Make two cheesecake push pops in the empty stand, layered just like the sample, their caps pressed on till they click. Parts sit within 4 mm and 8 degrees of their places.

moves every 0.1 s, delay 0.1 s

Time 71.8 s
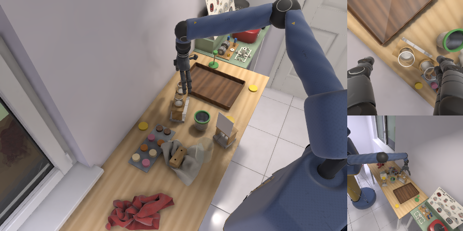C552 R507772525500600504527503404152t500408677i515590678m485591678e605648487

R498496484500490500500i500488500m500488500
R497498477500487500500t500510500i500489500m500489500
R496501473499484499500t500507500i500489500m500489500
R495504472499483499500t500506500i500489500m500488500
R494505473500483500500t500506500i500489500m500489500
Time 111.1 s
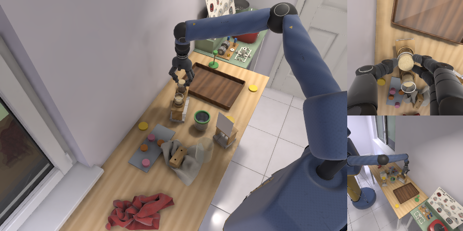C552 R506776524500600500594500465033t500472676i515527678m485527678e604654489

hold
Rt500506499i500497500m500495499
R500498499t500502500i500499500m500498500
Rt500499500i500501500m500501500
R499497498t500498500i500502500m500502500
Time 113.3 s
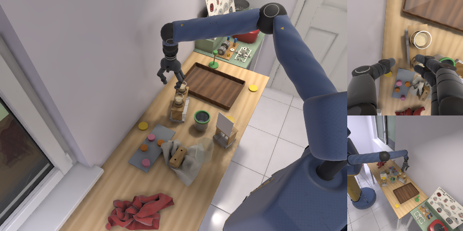C552 R486771512501600500594499465048t500464677i515534678m485535678e588653483

R464515462e465513489
R466518460
R469519458
R471519457
R474520455
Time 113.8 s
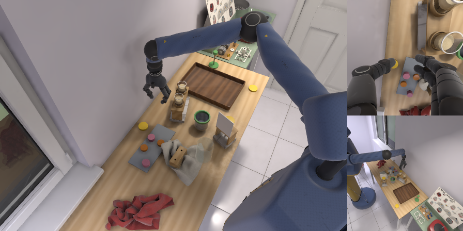C552 R468781491501600500594500465048t500464677i515534678m485535678e571659478

R477521454
R480522453
R481522452
R483522452
R486524452
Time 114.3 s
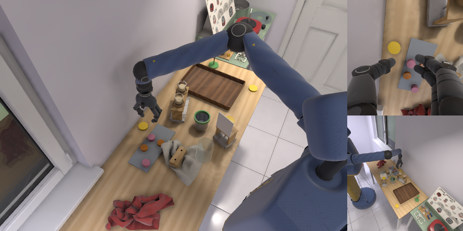C552 R457793468500600501594500465048t500464677i515534678m485535678e559668473

R489524452e480517489
R490524452499500500500
R493522457
R495520464
R497516474
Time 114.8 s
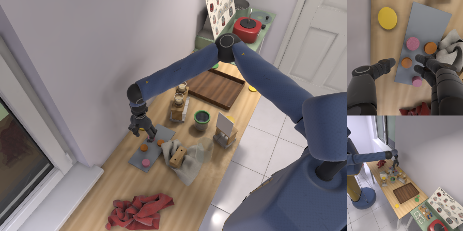C552 R452806445501600500593499464048t500464677i515534678m485535678e549677468

R498512484
R500509492
R500507497
R500504499
hold
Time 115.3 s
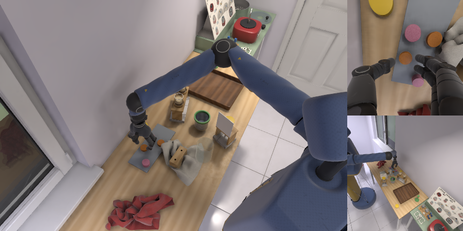C552 R452811441500600500593499465048t500464677i515534678m485535678e547680467

R500500499
hold
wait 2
R500506499
R499513499501500501500
R499516498
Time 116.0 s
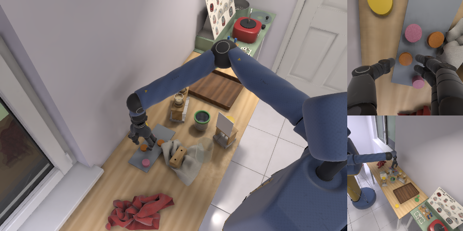C552 R451814441500600500594500465048t500464677i515534678m485535678e547682467

R500514498
R500509498
R500504499
hold
hold
hold
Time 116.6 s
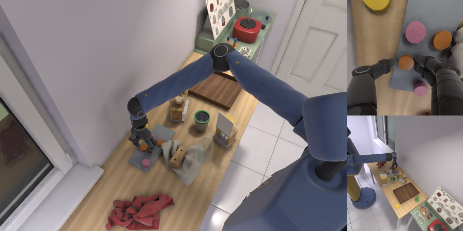C552 R451819441500600500593500465048t500464677i515534678m485534678e547685466

Rt500509500i500491500m500491500
R500499498t500502500i500498500m500498500
Rt500505499i500496499m500496499
Rt500508498i500493499m500494499
Rt500509498i500493499m500493499
Ri500494499m500494499
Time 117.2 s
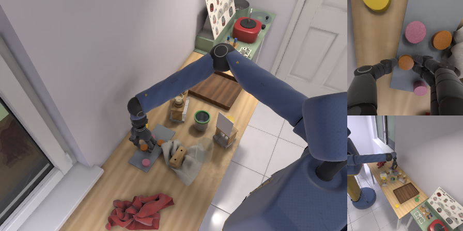C552 R451819441500600500594501465034t500471676i515528678m485528678e547685467

Rt500507499i500494499m500494499
hold
Rt500507498
hold
hold
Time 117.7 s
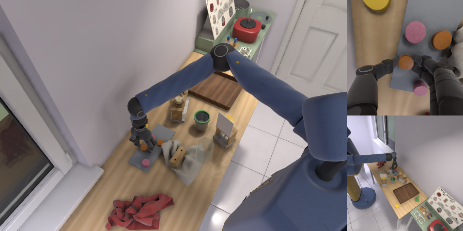C552 R451819441500600500594501465033t500472676i515527678m485528678e547685467

hold
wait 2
R500495499
R500489499
R500480504
R500472513500499500500
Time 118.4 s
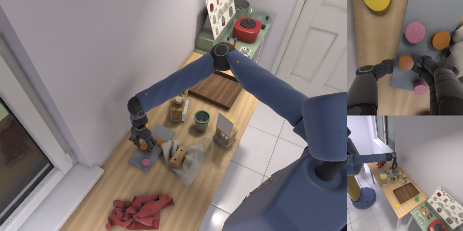C552 R451816441499600501594501465033t500472676i515527678m485528678e548683467

R502466524e511477506
R505463534500498500500
R511464539
R516465541500498499500
R522467539499498499500
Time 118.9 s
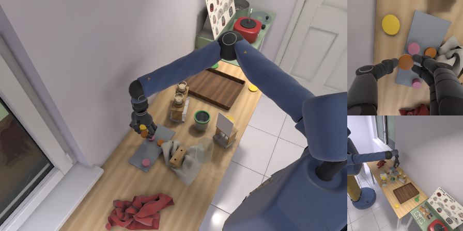C552 R455799458499600500594501467033t500472676i515527678m485528678e557670472

R526468536500498500500
R531469534500498500500
R535470531e535477514
R538472529500498499500e536478513
R540473527
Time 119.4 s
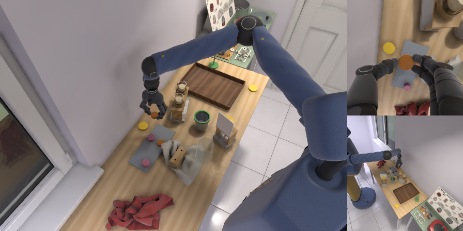C552 R471783476499600500595501470033t500472676i515527678m485528678e577657480

R541474526500498499500
R541474527
R539476526500498499500
R534480524
R526485520500499499500
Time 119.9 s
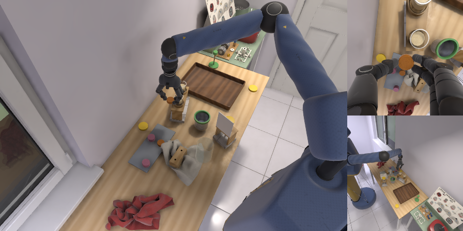C552 R493770491499600500596501474033t500472676i515527678m485528678e599649486

R517490514
R509496508500499500500e506498501
R503501502
R501503499
R500503498500500499500
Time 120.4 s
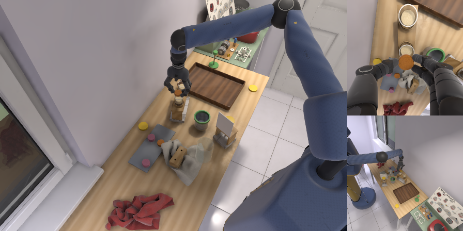C552 R500768496499600500597501475033t500472676i515527678m485528678e604648486

hold
R500500498
R500500498
hold
hold
